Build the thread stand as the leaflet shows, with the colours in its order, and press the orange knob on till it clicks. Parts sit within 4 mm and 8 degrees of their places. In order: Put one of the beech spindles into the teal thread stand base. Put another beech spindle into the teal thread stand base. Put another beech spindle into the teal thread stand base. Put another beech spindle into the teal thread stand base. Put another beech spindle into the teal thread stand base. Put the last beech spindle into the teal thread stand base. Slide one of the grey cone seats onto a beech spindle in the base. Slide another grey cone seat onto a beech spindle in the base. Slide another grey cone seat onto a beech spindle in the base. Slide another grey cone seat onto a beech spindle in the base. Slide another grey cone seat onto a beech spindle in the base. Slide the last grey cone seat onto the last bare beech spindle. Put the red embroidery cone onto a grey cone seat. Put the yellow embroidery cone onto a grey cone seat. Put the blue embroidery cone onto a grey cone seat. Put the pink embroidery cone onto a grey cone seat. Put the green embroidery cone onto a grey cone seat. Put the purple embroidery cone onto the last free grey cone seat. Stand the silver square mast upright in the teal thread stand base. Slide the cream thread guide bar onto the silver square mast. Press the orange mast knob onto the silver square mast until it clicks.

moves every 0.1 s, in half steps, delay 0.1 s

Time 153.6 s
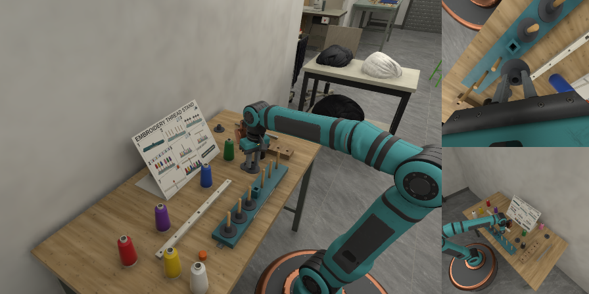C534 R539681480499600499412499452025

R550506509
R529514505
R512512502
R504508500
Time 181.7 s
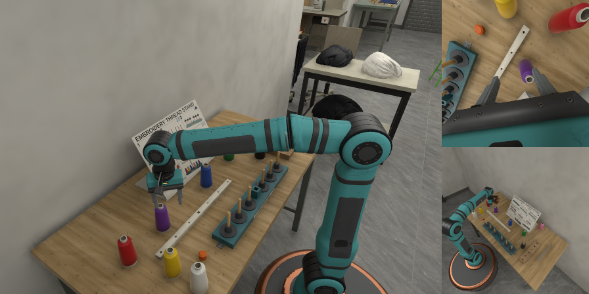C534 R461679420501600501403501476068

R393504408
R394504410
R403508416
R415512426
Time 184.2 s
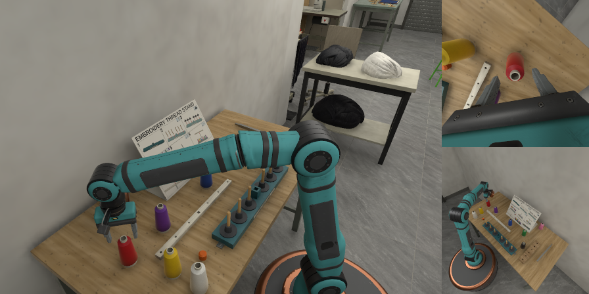C534 R431690394500600501403500477068

R503560503
R503542503
R504528501
R502512500
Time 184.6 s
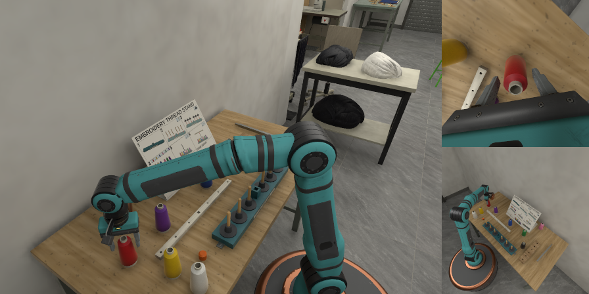C534 R431700394500600501403500477068

hold
hold
R502496500500500500460
R502496500500500500460
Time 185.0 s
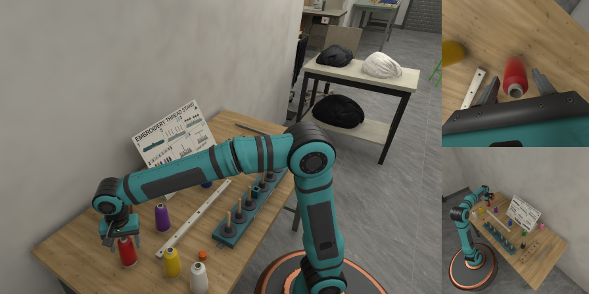C534 R431701394500600501403500477065

R502498500500500500460
R502498500500500500490
R502498500500500500490
R502498500500500500490
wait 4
R504484501
R511468505
R534448512
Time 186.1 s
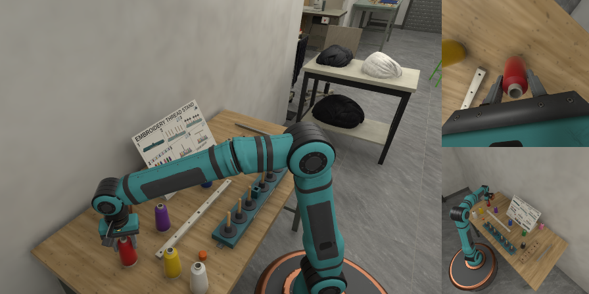C534 R431701394500600501403501477047

R561438521
R592434530
R613438537
R624444541
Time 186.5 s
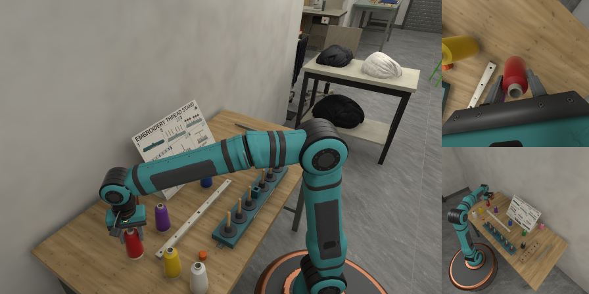C534 R440692397500600501403500477047

R627448544
R627450544
R627448544500498500500
R629448545
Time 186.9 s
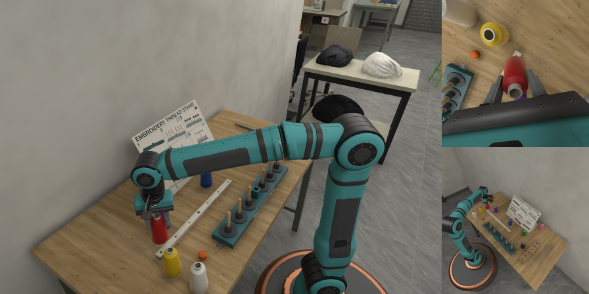C534 R461683404500600501403500477047

R630448543
R629450544
R627450543
R627450544
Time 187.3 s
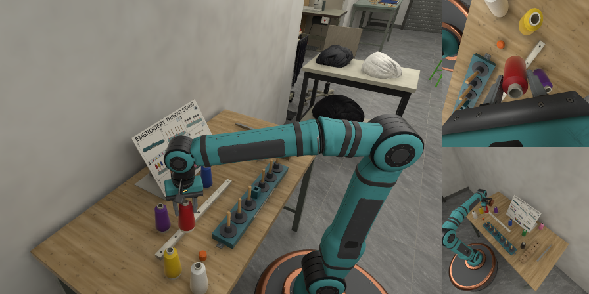C534 R480676411500600500403500476047

R623452543
R616460539
R601470533
R578486525
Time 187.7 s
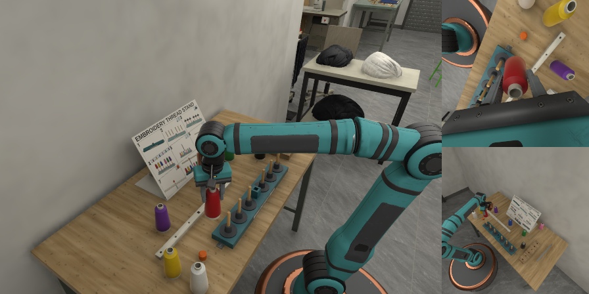C534 R504667419499600500403500476047

R555500518
R531510510
R515510506
hold
